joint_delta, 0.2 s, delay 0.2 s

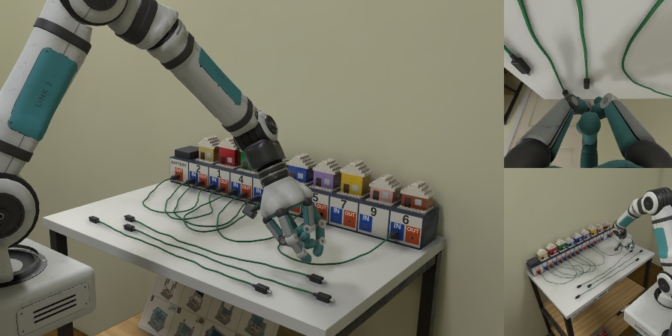R joints 17 22 112 -46 45 70, 526 -273 52, 1 -53 -85, 59 -69 43, 22, tips 0 14 126, -14 8 107, 11 15 146, 16 -19 81, -18 -6 147. Torso joints 541. Base. Camera -357 -831 504, 76 60 -27, 62 -78 2

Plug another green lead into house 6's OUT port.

R498503496503511505507t500514475i494499486m500500500r497502511l500500500 B500500500
